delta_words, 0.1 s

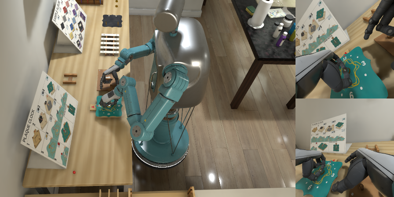R -127 1269 1046, 4 61 -79, -100 -1 -6, 52, tips 15 -1 124, 15 94 126, 5 39 75. L -119 1306 933, 0 100 0, 95 0 31, 7, tips 18 -31 107, 18 -61 108, 7 -45 63. Base. Camera 1333, 7 79 61, 100 -8 0

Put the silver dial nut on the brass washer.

R close 1t500500500i500499500m500498500 L down 1 tipaway 0 close 7t499495498i501507497m500500500
